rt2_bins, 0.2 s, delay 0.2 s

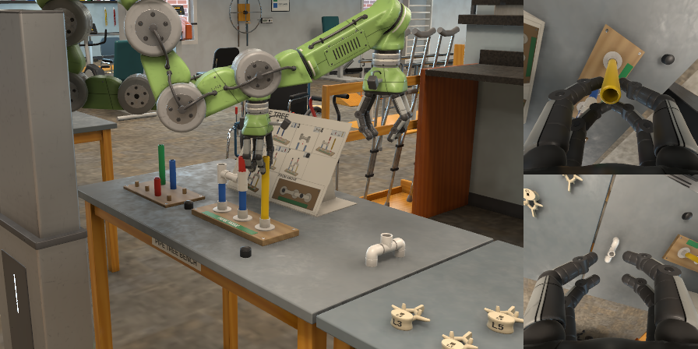R 504 -461 1185, 0 0 -100, -34 94 0, 33, tips 18 -25 146, 18 24 146, -18 24 146, -18 -24 146. L 471 -79 1039, 3 0 -100, -88 -47 -2, 15, tips 18 16 146, 18 -15 146, -18 -3 146, -18 7 146. Base. Camera -622 -1326 1467, 64 72 -26, 75 -66 0

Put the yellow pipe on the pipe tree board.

0 128 128 128 128 128 128 189 128 128 128 128 128 128 128 128 128 128 128 128 129 128 121 128 128 128 255 128 128 128 128 128 128 128 128 128 128 128 128 128 128 128
